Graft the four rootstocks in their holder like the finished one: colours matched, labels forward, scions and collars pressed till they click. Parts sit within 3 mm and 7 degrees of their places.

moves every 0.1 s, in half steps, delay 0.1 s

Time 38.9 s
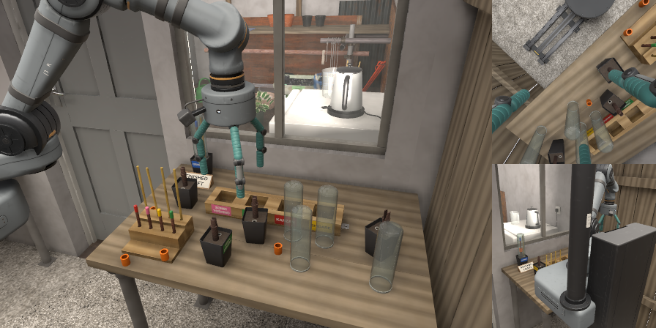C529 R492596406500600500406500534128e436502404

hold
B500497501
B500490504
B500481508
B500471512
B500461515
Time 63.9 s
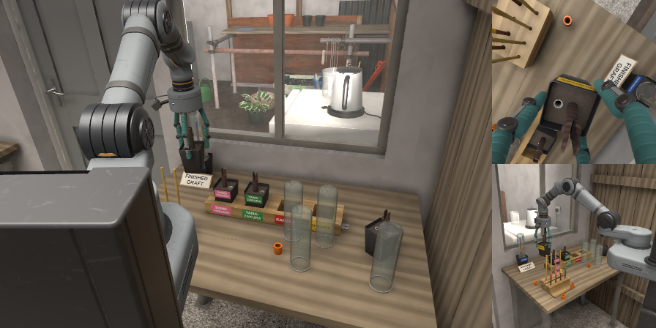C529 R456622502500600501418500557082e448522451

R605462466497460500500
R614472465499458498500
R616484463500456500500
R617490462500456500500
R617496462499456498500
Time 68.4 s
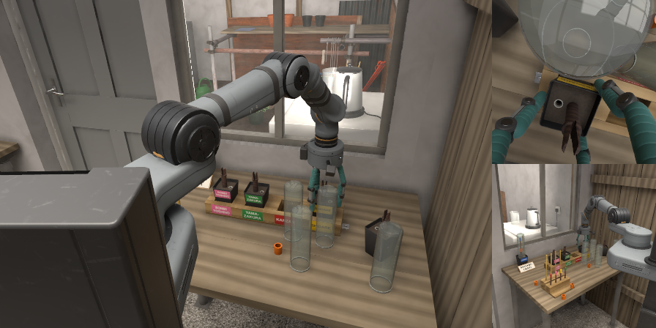C529 R554659470500600500424500435086e521550436

hold
R500494500
R500472500
R500444500500500500506
R500412500
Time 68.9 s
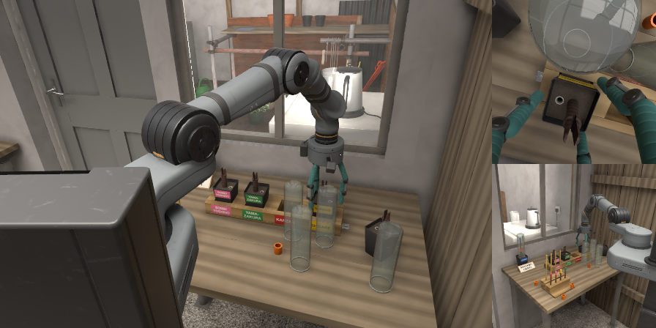C529 R555655470500600500424500435094e521548436

R500390497
R507392489498498501500
R515406481498494501500
R530432467498490501500
R546456452498484501500
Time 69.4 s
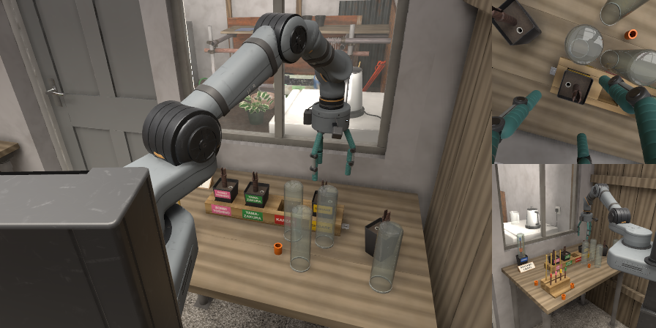C529 R557629468501600500426501433100e518530431

R563482434498480501500
R573506421498476501500
R579526416498474501500
R579538416500474500500
R577542420500474500500
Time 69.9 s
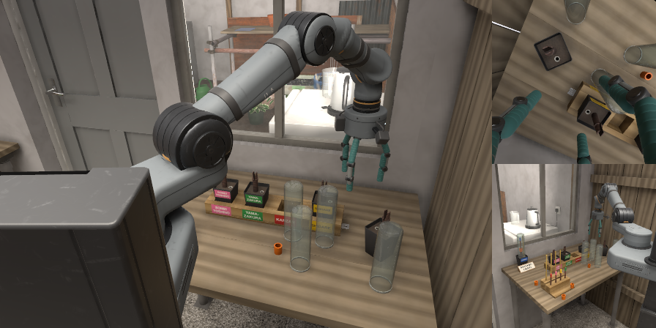C529 R575628448500600499442499419100e530529419

R572540424500476500500
R556532439500480500500
R538522461502488499500
R518512481502494499500
hold
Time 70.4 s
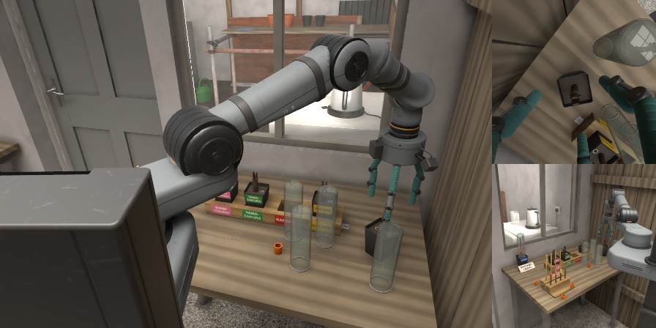C529 R590637432499600500457500410100e542538408

R500500500499500498500
hold
hold
R498518501500502500500
R496538501
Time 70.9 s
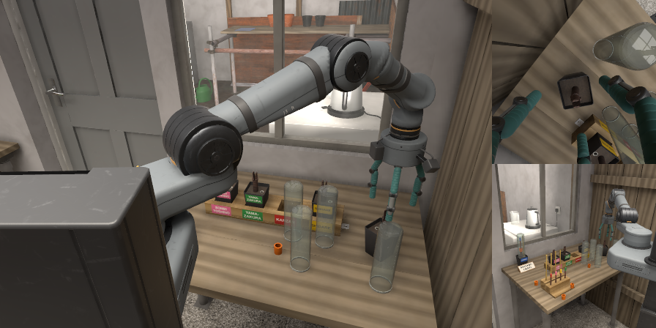C529 R590638432500600500457500409100e543538407

R497556502500502500500
R498566501
R498572501
R500570500
R500554500
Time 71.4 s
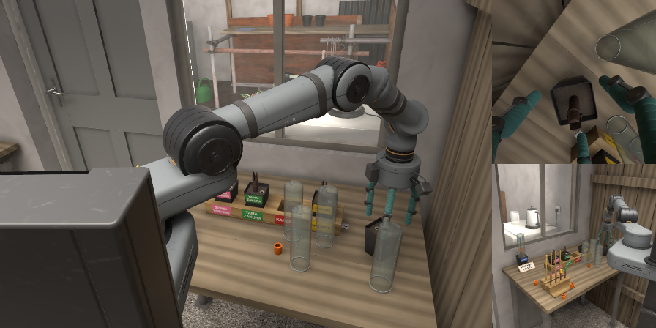C529 R589654432499600499456499410100e544548409

R501534502502500499478
R503516500
R502508499
hold
hold
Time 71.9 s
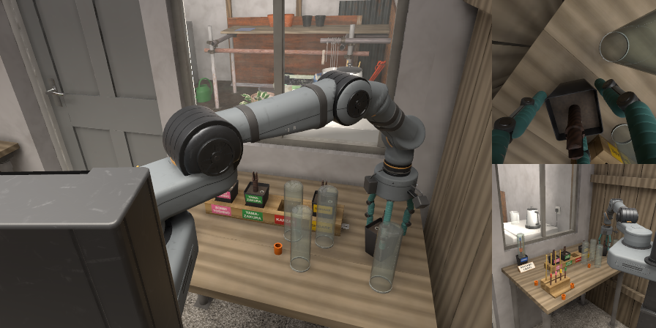C529 R589661432500600500456500410082e545555409

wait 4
R502500499
hold
hold
hold
R500470503500502500500
R498438504500506500500
R491408515500514500500
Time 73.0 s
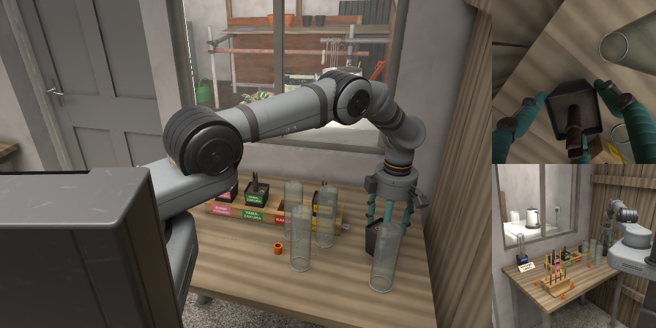C529 R589659432500600500456500410082e545553409

R481394525500526500500
R472392542498540501500
R463406554498552501500
R458422563500562500500
R456432567500570500500
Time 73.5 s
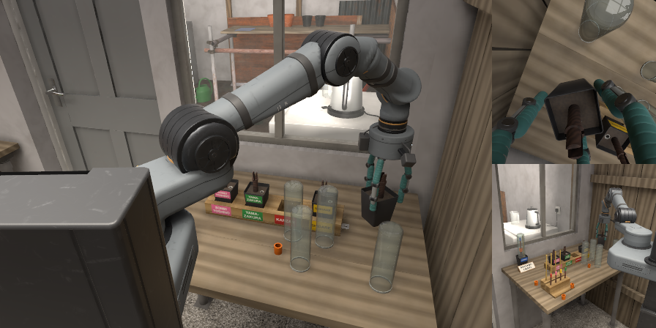C529 R584634440500600500432500427082e538535413

R453446567500570500500
R452456568501572502500
R449466565501572502500
R449472562500572500500
R447478556500570500500
